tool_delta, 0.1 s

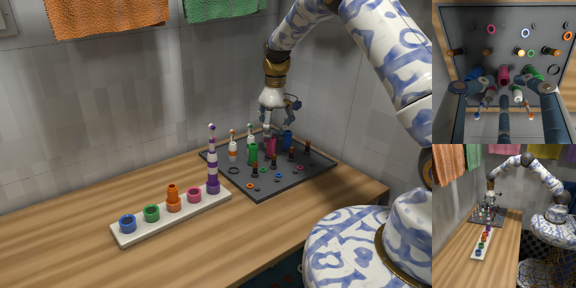R 163 466 885, 1 100 0, -100 1 -5, 39, tips 0 -27 146, 24 14 146, -24 14 146. Base. Camera 567, -1 50 87, 100 2 0

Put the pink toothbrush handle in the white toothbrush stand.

R499500505500500500501t500500500i500500500m500500500
